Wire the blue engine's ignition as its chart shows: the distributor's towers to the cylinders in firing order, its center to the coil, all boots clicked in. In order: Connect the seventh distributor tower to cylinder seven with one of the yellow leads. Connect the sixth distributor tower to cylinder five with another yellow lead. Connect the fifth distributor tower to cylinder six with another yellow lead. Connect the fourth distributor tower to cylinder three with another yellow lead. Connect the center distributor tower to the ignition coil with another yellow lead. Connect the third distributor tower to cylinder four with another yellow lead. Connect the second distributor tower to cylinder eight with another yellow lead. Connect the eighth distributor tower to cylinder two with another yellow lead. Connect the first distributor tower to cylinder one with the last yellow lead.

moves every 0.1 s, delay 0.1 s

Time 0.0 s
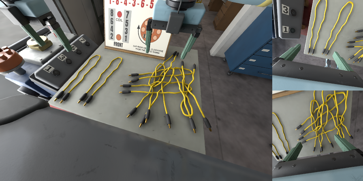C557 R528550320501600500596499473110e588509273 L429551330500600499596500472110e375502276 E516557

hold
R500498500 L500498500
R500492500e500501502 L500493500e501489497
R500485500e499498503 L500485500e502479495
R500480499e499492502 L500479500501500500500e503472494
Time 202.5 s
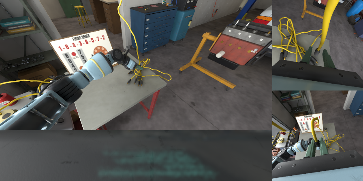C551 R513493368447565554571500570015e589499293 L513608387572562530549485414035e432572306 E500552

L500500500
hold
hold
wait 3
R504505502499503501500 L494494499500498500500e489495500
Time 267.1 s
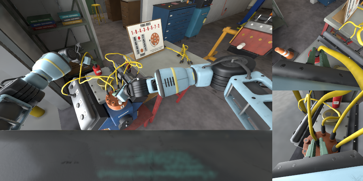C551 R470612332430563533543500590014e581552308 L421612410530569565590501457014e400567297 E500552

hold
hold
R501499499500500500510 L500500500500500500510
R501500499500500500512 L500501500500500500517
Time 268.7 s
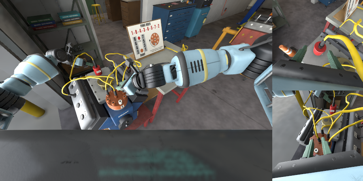C551 R481588327429562534543500590026e593535305 L411608401530569565590501457070e387567289 E500552

R502457499501500502500 L477492494
R500460500501500502500 L482494495
R500470501500500502500 L487496497
R500481501 L492497498
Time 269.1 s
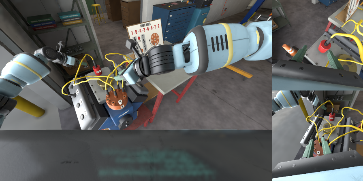C551 R482570327427559535543499590026e596522301 L402605398530569565590501457070e383565286 E500552

R500491501 L496499500
hold
hold
hold
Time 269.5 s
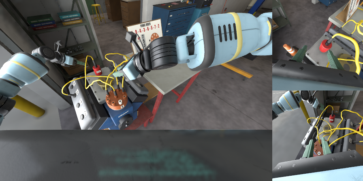C551 R482567327427559535543500590026e597518300 L400604398530569565590501457070e383565285 E500552

hold
hold
hold
hold
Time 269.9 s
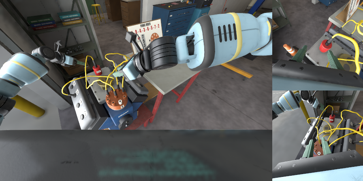C551 R482567327427559535543500590026e597518300 L400604398530569565590501457070e383565285 E500552

hold
hold
hold
hold
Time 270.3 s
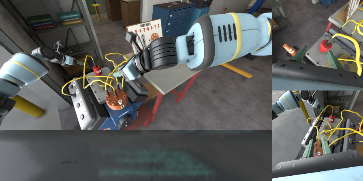C551 R482567327427559535543500590026e597518300 L400604398530569565590501457070e383565285 E500552

hold
hold
hold
hold
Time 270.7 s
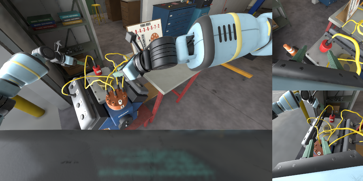C551 R482567327427559535543500590026e597518300 L400604398530569565590501457070e383565285 E500552

hold
R502499501500501499534 L499493499
R504499502499503498500e499492498 L499484498e495490499
R507497503498506496500e497487496 L497471498e493484498
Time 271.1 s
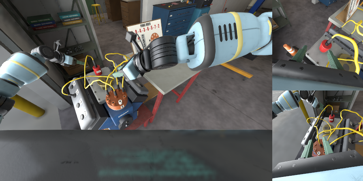C551 R482566327428560535544500590039e597518300 L400602398530569565590501457070e383564285 E500552

R509496504497509494500e496485496 L497462497
R513495506495511492500e494481494 L496456496
R515494508494513491500e493479493 L496453496
R517494508493515491500e493480493 L495452496
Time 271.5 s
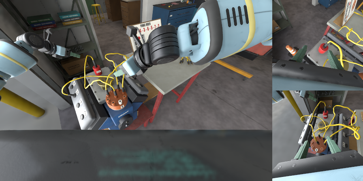C551 R487565330440568541556500583060e595512298 L398585397530569565590501457070e380557284 E500552

R517495507492515491500e491482494 L496454496499500500530
R517493507491515491500 L502458495500502500500
R517492507491515491500 L511462493500504500500
R517493507491515492500 L526472488500508500500
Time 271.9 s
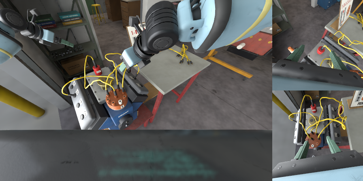C551 R494562333459580543574501568060e592504295 L398566395532569565590501456093e379549285 E500552

R517494506491515493500 L542481483501512500500
R518493506490515493500 L552488480501514499500
R517492505489515493500 L556490479501515499500
R516493505489514494500 L558491478501516499500e502500502
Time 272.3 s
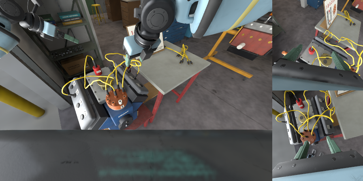C551 R502559335478590538587501549060e588500294 L416558387543569559581501441100e378547284 E500552

R516493505489514495500 L558491477501516499500e504499504
R517492505489515496500 L557491477501516499500e507499508
R517493505489515496500 L557492478500516499500e510500510
R516493505489515496500 L558492478500517498500e513500513
